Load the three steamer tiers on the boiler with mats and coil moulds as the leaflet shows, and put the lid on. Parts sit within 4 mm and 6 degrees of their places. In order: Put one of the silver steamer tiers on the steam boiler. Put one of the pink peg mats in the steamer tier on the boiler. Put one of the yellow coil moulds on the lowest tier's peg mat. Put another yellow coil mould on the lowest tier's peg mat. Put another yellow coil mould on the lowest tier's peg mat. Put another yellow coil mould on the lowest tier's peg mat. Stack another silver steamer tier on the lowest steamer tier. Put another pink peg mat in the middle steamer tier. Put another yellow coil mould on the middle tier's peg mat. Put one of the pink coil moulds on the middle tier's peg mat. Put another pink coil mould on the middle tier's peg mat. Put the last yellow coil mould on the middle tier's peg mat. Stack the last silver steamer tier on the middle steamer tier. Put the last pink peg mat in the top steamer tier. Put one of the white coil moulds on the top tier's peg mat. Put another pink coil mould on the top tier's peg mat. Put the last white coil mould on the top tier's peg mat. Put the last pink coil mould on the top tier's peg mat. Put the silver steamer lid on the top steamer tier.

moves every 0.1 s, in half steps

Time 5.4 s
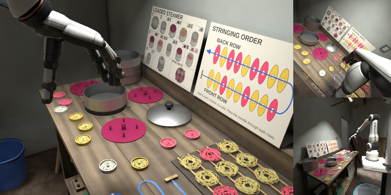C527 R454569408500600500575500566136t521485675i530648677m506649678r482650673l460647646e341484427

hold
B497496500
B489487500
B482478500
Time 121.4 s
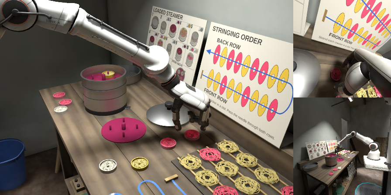C527 R534639471500600501600500498043t521522677i521611678m509562605r486557594l470555585e412528439

hold
hold
R498498502
R495498503
hold
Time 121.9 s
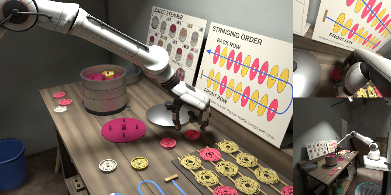C527 R534639472500600501600500498043t521522677i521611678m509562605r486557594l470555585e412527439

hold
hold
R505508505
R512518511498500500500
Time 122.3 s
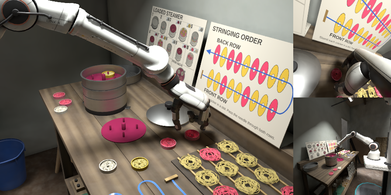C527 R534640472500600501600500498043t521522677i521611678m509562605r486557594l470555585e413528440

R509526508
R503526505
R500522500
R500516500
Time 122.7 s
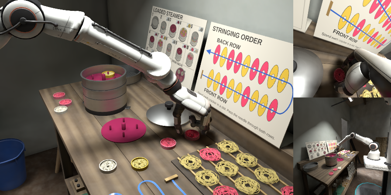C527 R535645474500600500600500498043t521522677i521611678m509562605r486557594l470555585e415533441

hold
hold
R496500499
Rt500505500i500497500
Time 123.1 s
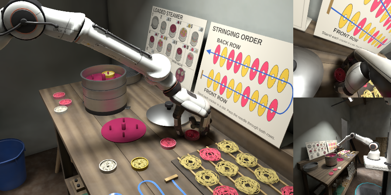C527 R536647473500600500600500498043t521522677i521611678m509562605r486557594l470555585e415534441

Rt500510500i500491500
Rt500513500i500487500
Rt500503499i500497499
Rt501507499i501493499m500500498r500500498l500500498
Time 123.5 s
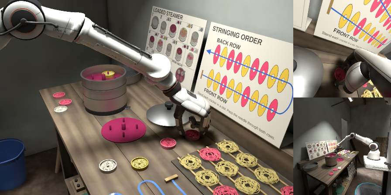C527 R536647473500600500600500498031t521530677i521604678m509562605r486557594l470555585e415534441

Rt501511498i502489498m500499495r500500496l501500496
R498500500t501513498i501487498r500500496
Rt501514498i501488498m500500495r500500496l501501496
Rm500500495r499500496l501501496
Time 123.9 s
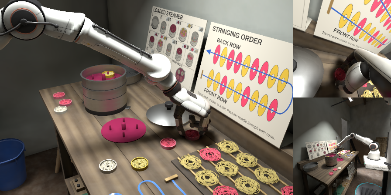C527 R536647474500600500600500498029t521531677i521602678m509562599r486557588l470556580e415534441

Rr499500496
Rm500500496r500501496l500501497
R498498500m500500496r500501496l500501497
R498482500500496500500
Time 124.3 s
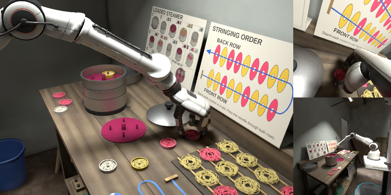C527 R535647474500600500600500498029t521532677i521602678m509561593r486557583l470557576e415534441

R496460501500490500500m500501496r499501497l500501497
R484432509500484500500
R467418520500476500500
R448416532500472500500m500502498r500502499l500501499
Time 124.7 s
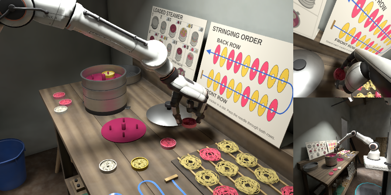C527 R531632476501600499599499513029t521532677i521602678m509563590r486558581l469558573e411525439

R434422544502472500500
R424432550502472502500
R422440551502470502500r500502499
R417448554501470504500
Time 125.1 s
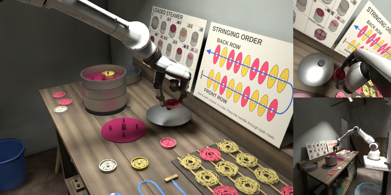C527 R515618487502600500594498534030t521532677i521602678m509564589r486561580l469559573e399511438

R415452554501470504500
R413454558502470502500
R413458558502472502500
R411464557501472504500
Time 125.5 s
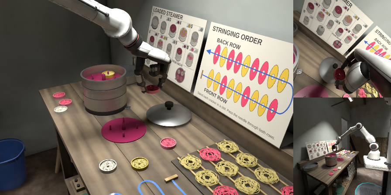C527 R497609499502600500585498553030t521532677i521602678m509564589r486561580l469559573e387501438

R410466559501470504500
R410468559501470504500
R410470559501470504500
R408474559501470504500
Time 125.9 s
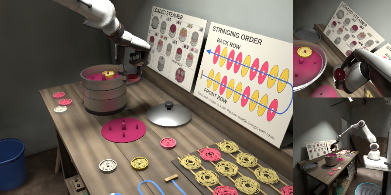C527 R477603512501600499571499571030t521532677i521602678m509564589r486561580l469559573e377495438

R408478559502470502500
R408480561502470502500
R408484561501470504500
R406488560501470504500
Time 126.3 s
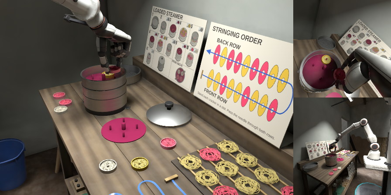C527 R457599525501600499553500585030t521532677i521602678m509564589r486561580l469559573e369492438

R408492561502472502500
R408500559502472502500
R411510555501472504500
R432522543502476502500
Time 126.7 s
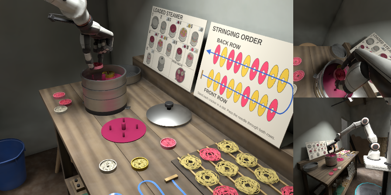C527 R439600537501600499535500594030t521532677i521602678m509564589r486561580l469559573e364491440

R455534530502482502500
R477540514502490502500
R491536502502496502500
R498520498502498502500
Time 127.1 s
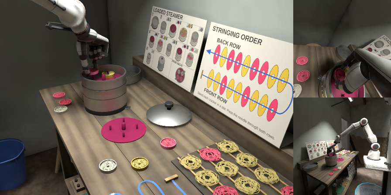C527 R434608540501600499528501596030t521532677i521602678m509564589r486561580l469559573e366493443

R501506496
hold
R498498498
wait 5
R501500496
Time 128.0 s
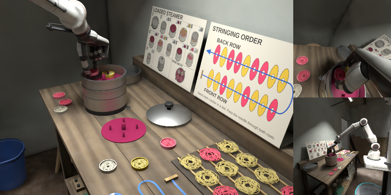C527 R434609540500600500528500596030t521532677i521602678m509564589r486561580l469559573e367493444

R501502494
R501504494
R499506496
R498508498
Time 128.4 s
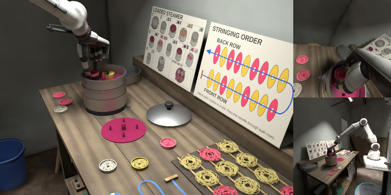C527 R435610540500600500528500596030t521532677i521602678m509564589r486561580l469559573e367493444

R498508498
R498508498
R498508498
R498508498
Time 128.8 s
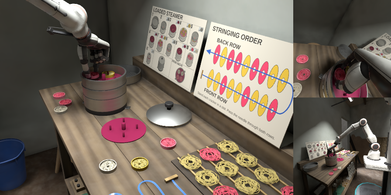C527 R435612540500600500528500596030t521532677i521602678m509564589r486561580l469559573e368494445

R498508498
R500508498
R500508498
R498504498t501506499i501494499
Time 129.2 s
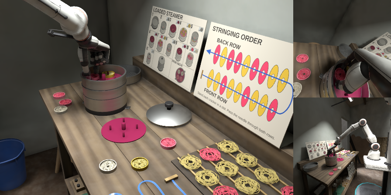C527 R435615540500600500528500596030t521532677i521602678m509564589r486561580l469559573e369494445

R498500498t500499500i500499500
Ri500501500
Rt500499500i500502500
Rt500499500i500502500
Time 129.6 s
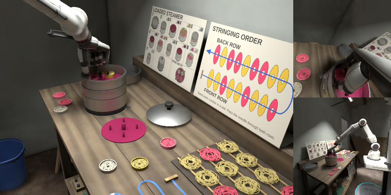C527 R435615540500600500528500596033t521530677i521604678m509564589r486561580l469559573e369494445

Rt500497500i500503500
Rt500494500i500505500m500498506r500497504l501498503
Ri500503500m500497510r500496505l501497505
Rm500497511r500498509l501497508
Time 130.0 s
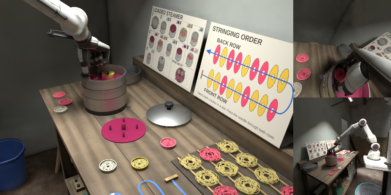C527 R435615540500600500528500596039t521525677i521609678m509562594r486558583l469557576e369494445

Rm500500509r500499505
Rm500501506r500500503l501500505
Rm500501504r500500503
Rr500500503l500500503
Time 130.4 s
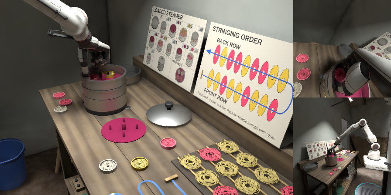C527 R435615540500600500528500596040t521524677i521609678m509562604r486557589l470556583e369494445

Rr500500503
Rr500500503
R498488498
R498472498
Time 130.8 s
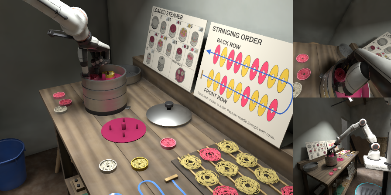C527 R435614540500600500528500596040t521524677i521609678m509562605r486557593l469556584e368494445

R499454496t500498500i500502500
R501442496
R511442486i500502500
R529454467
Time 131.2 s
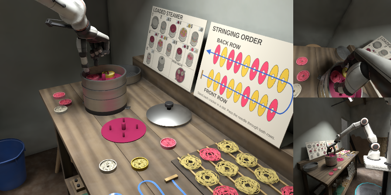C527 R435603539500600500528500596043t521522677i521611678m509562605r486557594l469556584e365492441

R547468448
R561482433
R568494426
R571502423
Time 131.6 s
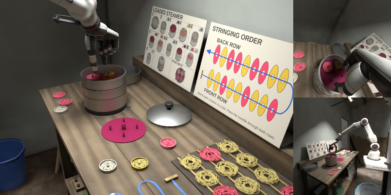C527 R448599526500600500528500596043t521522677i521611678m509562605r486557594l469556584e368492437

R571508425500500500500
R571512423
R569514424
R569518424
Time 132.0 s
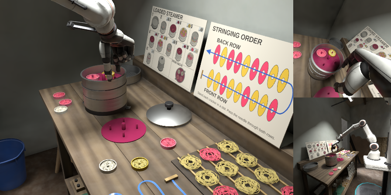C527 R464602510500600501528499596043t521522677i521611678m509562605r486557594l469556584e376494434

R568520426
R568524426
R568528426
R566530428
